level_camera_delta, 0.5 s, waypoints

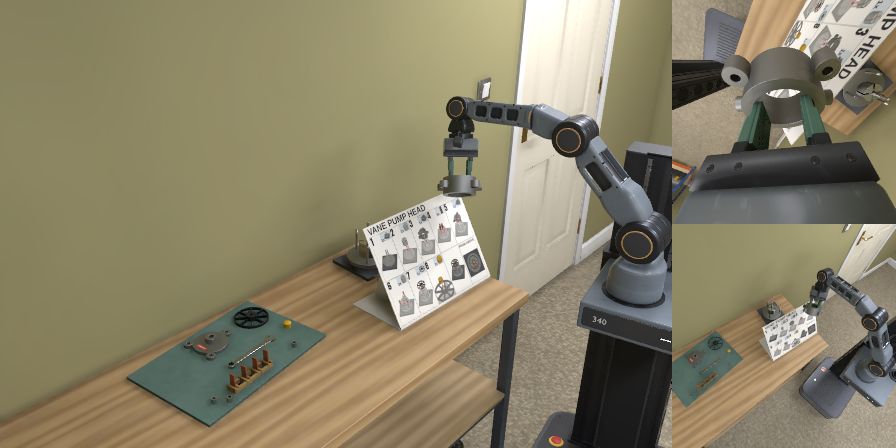R 348 742 1861, -3 95 -31, -100 -1 7, 39. Base. Camera 1097, -1 43 90, 100 2 0

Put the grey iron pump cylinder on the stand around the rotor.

R501496500499500500521 B483499535
